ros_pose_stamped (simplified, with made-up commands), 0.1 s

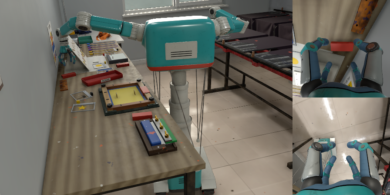R 526 -364 143, 0 0 -100, -74 -67 0, 43, tips 0 -28 123, 28 0 123, 0 28 123, -28 0 123. L 201 776 117, -1 0 -100, -97 26 1, 81, tips 0 47 123, 48 0 123, 0 -47 123, -47 0 123. Base. Camera -1732 226 672, 91 0 -41, -3 -100 -6
right_pose: {position: {x: 0.5262, y: -0.3640, z: 0.1432}, orientation: {x: 0.914, y: -0.406, z: 0.000, w: 0.002}}
right_gripper: {position: 0.0435}
right_thumb: {thumb_x: 0.0000, thumb_y: -0.0284, thumb_z: 0.1228}
right_index: {index_x: 0.0282, index_y: 0.0000, index_z: 0.1233}
right_middle: {middle_x: 0.0000, middle_y: 0.0285, middle_z: 0.1233}
right_ring: {ring_x: -0.0285, ring_y: 0.0000, ring_z: 0.1231}
left_pose: {position: {x: 0.2014, y: 0.7761, z: 0.1173}, orientation: {x: 0.608, y: -0.794, z: -0.001, w: 0.003}}
left_gripper: {position: 0.0810}
left_thumb: {thumb_x: 0.0000, thumb_y: 0.0474, thumb_z: 0.1232}
left_index: {index_x: 0.0477, index_y: 0.0000, index_z: 0.1231}
left_middle: {middle_x: 0.0000, middle_y: -0.0470, middle_z: 0.1234}
left_ring: {ring_x: -0.0475, ring_y: 0.0000, ring_z: 0.1232}
base: {forward: 0.0000, left: 0.0000, turn_left: 0.000}

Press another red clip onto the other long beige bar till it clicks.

right_pose: {position: {x: 0.5261, y: -0.3641, z: 0.1433}, orientation: {x: 0.914, y: -0.406, z: 0.000, w: 0.002}}
right_gripper: {position: 0.0434}
right_thumb: {thumb_x: 0.0000, thumb_y: -0.0277, thumb_z: 0.1227}
right_middle: {middle_x: 0.0000, middle_y: 0.0284, middle_z: 0.1234}
right_ring: {ring_x: -0.0283, ring_y: 0.0000, ring_z: 0.1227}
left_pose: {position: {x: 0.2061, y: 0.7979, z: 0.0874}, orientation: {x: 0.606, y: -0.795, z: -0.005, w: 0.001}}
left_gripper: {position: 0.0815}
left_thumb: {thumb_x: 0.0000, thumb_y: 0.0476, thumb_z: 0.1232}
left_index: {index_x: 0.0478, index_y: 0.0000, index_z: 0.1238}
left_middle: {middle_x: 0.0000, middle_y: -0.0473, middle_z: 0.1234}
left_ring: {ring_x: -0.0474, ring_y: 0.0000, ring_z: 0.1232}
base: {forward: -0.0001, left: 0.0000, turn_left: 0.000}
